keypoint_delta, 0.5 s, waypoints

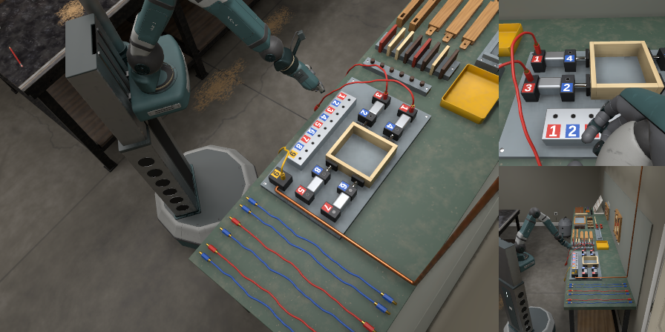R 47 1119 927, 33 77 55, 47 37 -80, 14, tips 17 27 107, 17 68 108, 6 44 74. Base. Camera 2100, -14 87 48, 99 16 0

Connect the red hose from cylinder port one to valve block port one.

R406602544496487515501494510t500500500i500500500m500500500 B500500500
